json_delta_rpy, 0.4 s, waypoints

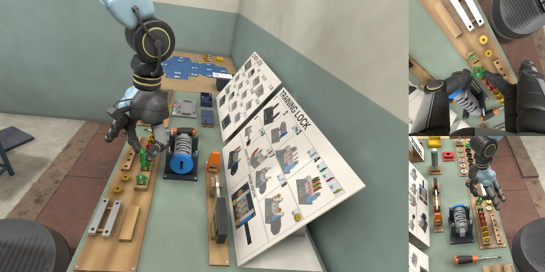R 625 -56 113, -6 -2 -100, -68 73 3, 24, tips 0 -25 175, 30 103 174, 0 22 178, -30 100 174. Camera 637 -550 487, 24 80 -54, 97 -21 12

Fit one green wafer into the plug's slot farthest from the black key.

{"arm": {"position": {"x": 27.0, "y": 19.2, "z": 14.4}, "rotation": {"roll": -2.2, "pitch": 2.9, "yaw": -40.0}, "grip": 0.06, "thumb": {"thumb_x": 0.0, "thumb_y": 11.5, "thumb_z": -3.7}, "index": {"index_x": 0.0, "index_y": 5.0, "index_z": -3.0}, "middle": {"middle_x": 0.0, "middle_y": -17.9, "middle_z": -6.6}, "ring": {"ring_x": 0.0, "ring_y": -2.4, "ring_z": 1.2}}}
